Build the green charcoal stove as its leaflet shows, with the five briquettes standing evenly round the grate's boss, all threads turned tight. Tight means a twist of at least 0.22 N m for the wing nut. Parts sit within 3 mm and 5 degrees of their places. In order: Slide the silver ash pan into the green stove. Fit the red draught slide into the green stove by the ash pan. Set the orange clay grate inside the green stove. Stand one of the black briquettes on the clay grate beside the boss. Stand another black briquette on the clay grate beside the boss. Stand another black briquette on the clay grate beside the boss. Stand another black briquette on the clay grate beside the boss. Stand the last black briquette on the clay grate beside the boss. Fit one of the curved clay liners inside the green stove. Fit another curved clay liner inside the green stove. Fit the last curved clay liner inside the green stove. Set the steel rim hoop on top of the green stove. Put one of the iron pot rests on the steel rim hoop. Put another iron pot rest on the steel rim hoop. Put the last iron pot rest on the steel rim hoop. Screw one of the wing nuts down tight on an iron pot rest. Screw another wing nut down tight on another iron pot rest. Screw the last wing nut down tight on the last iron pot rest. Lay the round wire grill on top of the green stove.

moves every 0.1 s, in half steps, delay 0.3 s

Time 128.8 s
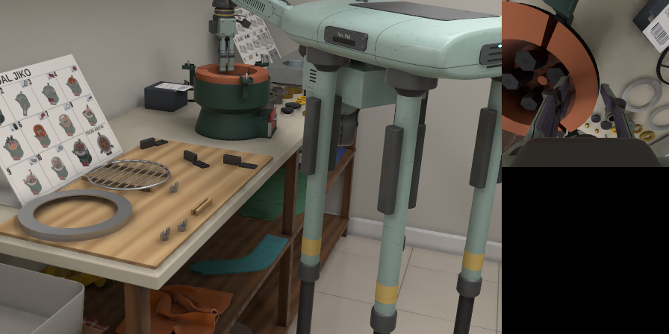C520 R482602766500600500469500595053e550575717

R472486398500470500500e526482492
R468494386500466500500
R467498382500464500500
R467498382497462499500e501496497
R467498382497462499500e491494497
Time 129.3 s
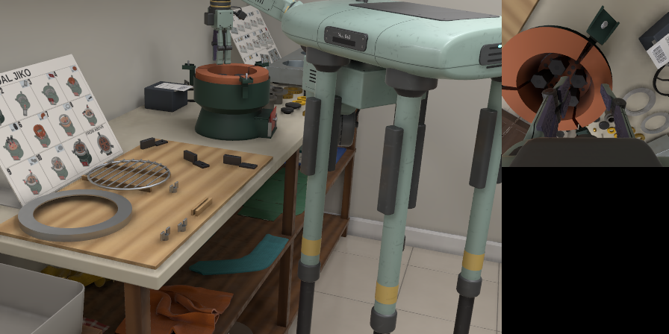C520 R477595749500600501452499588053e554570715

R465498378497462499500e482494498
R466502383497464499500e474496498
R465508381497464499500e467498498
R466516380497464499500e460502498
R466526383498464501500e456506499
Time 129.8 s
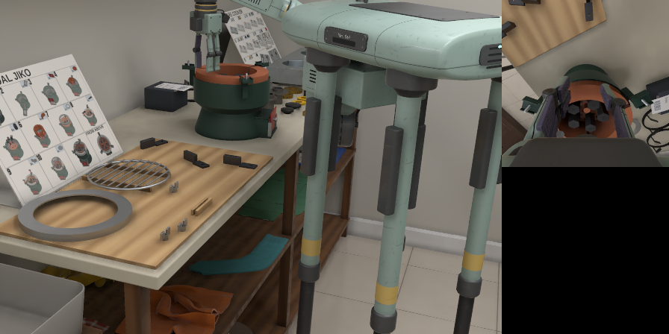C520 R468595717500600501425499566053e551569714

R466534383498464501500e450508498
R466534383497464499500e443508495
R469534383497464499500e436506491
R468534386498464501500e432506486
R467534384498464501500e425506479
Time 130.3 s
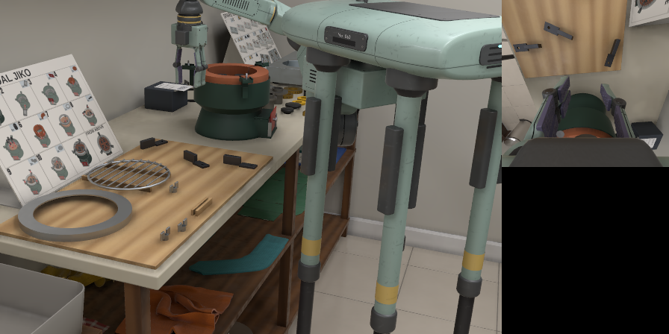C520 R459601685500600501407500537053e538570713

R468534386497466499500e421506474
R467534384497466499500e417506467
R467534384498464501500e412508461
R467534384498464501500e412510453
R467534384498464501500e414510445
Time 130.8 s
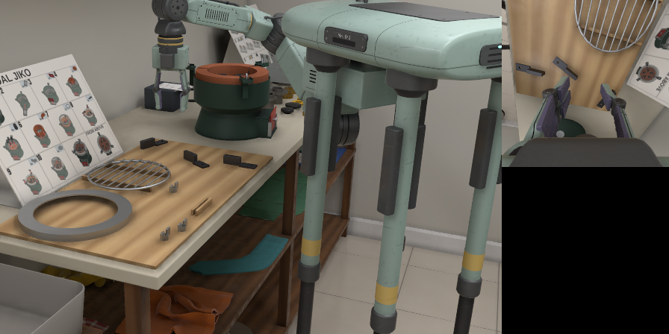C520 R451610654500600500400500505053e517571707

R467534384498464501500e417512438
R467534384498464501500e418516433
R467534384498464501500e420518426
R466532387498466501500e427518422
R467532389499466503500e432520415
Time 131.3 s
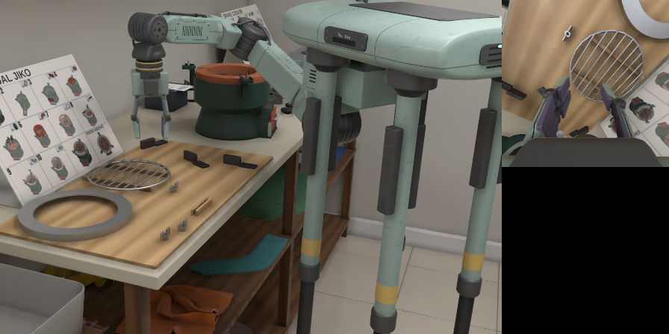C520 R442620622501600500404501471053e493573691

R468532393499468503500e441522417
R472526410498472501500e455520427
R480518439498480501500
R489512466498490501500
R495504486499496503500
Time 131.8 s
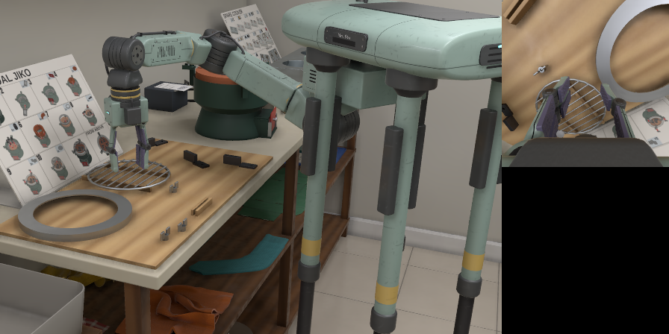C520 R434629592501600501418501442053e476579668

hold
hold
hold
R498518501500500500497
R498536501
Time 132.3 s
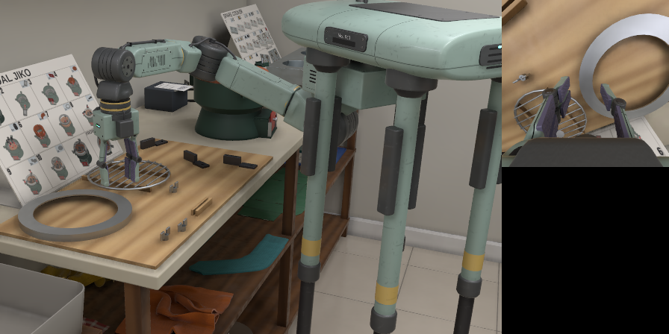C520 R432631585500600501423500436053e474580664

R498542501
R498540501e496514505
R500536500e497510502
R500530500
R500516500
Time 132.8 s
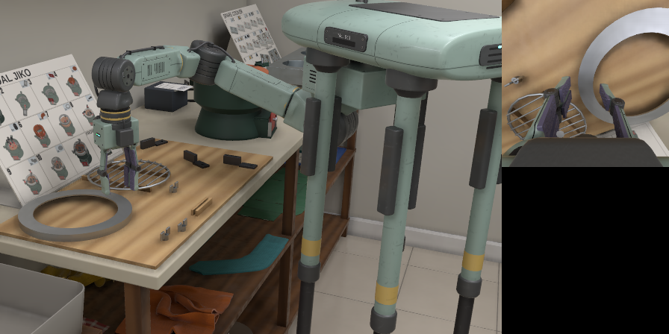C520 R431638585500600501423500436050e473584665

R500504500
hold
hold
R500500500499500498468
hold
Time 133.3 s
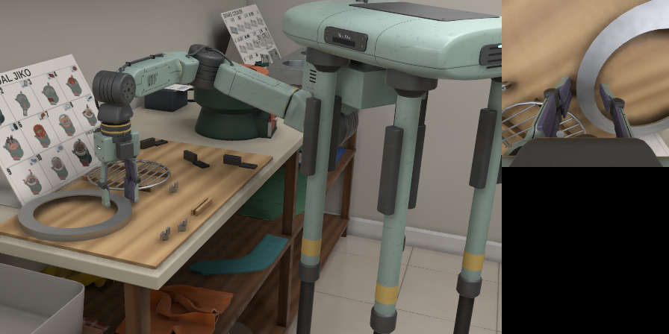C520 R432643585500600501423500436050e473585665

hold
hold
hold
hold
hold
hold
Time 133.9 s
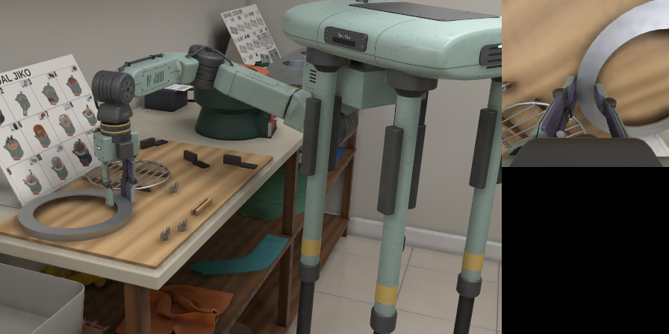C520 R432643585501600500423500436029e473586666

R500486500
R500460500
R500424500499502503500e511462495
R502392503e518448495
R505380514499508503500e523446499
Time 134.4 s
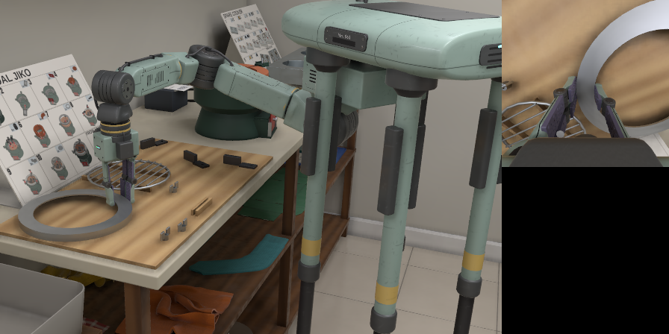C520 R432641586501600501423501436029e473584665

R509382528498514501500e529446507
R521402551498528501500e535456534
R534434586498546501500e540484569
R541460610498556501500
R543472616500558500500
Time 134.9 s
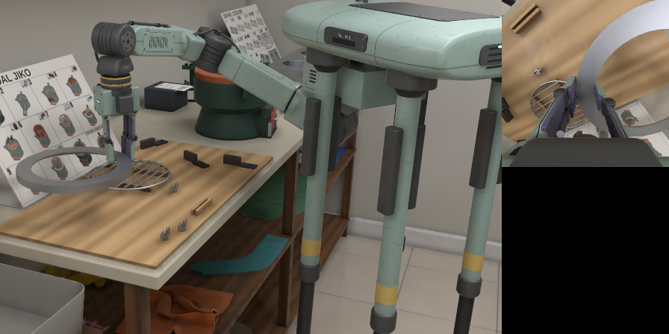C520 R433612590501600500418501443029e480571667

R548472615502560499500e580480588
R548472615500562500500e591478583
R546472616500560500500e595482575
R545474615500560500500e596484565
R546472616500562500500e601486559
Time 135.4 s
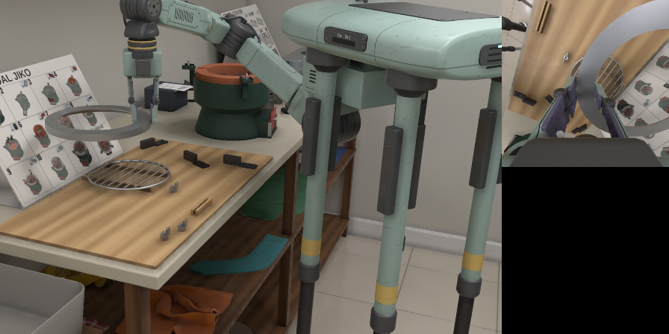C520 R446601623500600500400500501029e499567691

R546472616501560502500e602488549
R546474616503558501500e600490540
R547474618502560499500e602492532
R547472618500562500500e598492523
R545472615503560501500e591492515
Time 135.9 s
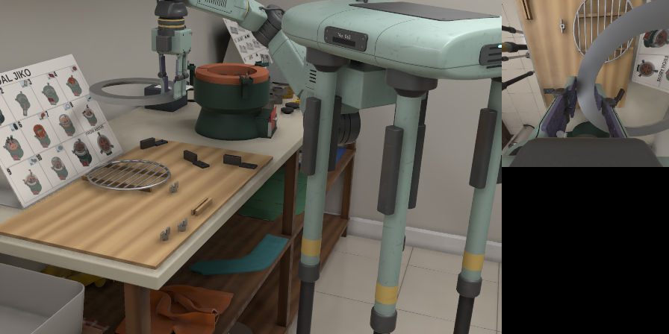C520 R457594651500600499413500550029e526563706

R544476618503562501500e586492509
R545482619503562501500e583496504
R548488623503562501500e578498500
R547494618503560501500e569500499
R544498613503558501500e558500496
